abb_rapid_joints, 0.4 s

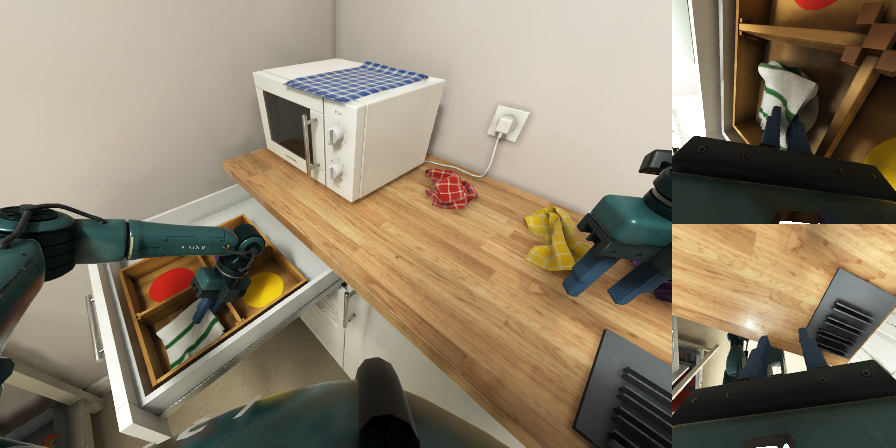R joints 108 72 -88 128 -74 102 -118, 332 -286 320, -1 -1 -100, -9 -100 1, 40. L joints 73 44 -109 87 -97 104 -83, 347 353 49, -53 47 -70, 54 -45 -71, 10. Torso joints 413. Base. Head 8 42. Camera 112 12 587, 73 10 -67, 14 -99 0
T_ROB_R: MoveAbsJ [107.9,72.5,-88.2,127.5,-74.1,102.1,-118.0], vmax, fine, tool0;
T_ROB_R: g_MoveTo 40.3;
T_ROB_L: MoveAbsJ [73.3,44.4,-109.2,87.0,-97.0,103.9,-83.1], vmax, fine, tool0;
T_ROB_L: g_MoveTo 10.5;
Set_torso [413.0];
Set_base [0.0,0.0,0.0];
Set_head [8.1,42.1];

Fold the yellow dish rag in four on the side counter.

T_ROB_L: MoveAbsJ [73.6,44.8,-109.2,87.5,-96.9,104.2,-83.1], vmax, fine, tool0;
T_ROB_L: g_MoveTo 15.5;
Set_base [-0.1,0.2,0.0];
Set_head [8.2,42.0];
